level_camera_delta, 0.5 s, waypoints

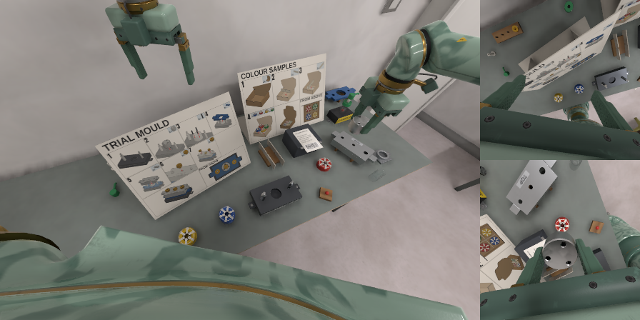R 375 368 387, 1 100 0, 9 0 -100, 52. L -172 211 379, 0 100 0, 98 0 -19, 110. Base. Camera 611, 0 83 56, 100 0 0

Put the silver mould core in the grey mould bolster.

R337561402499479501490 L500500500 B500500500
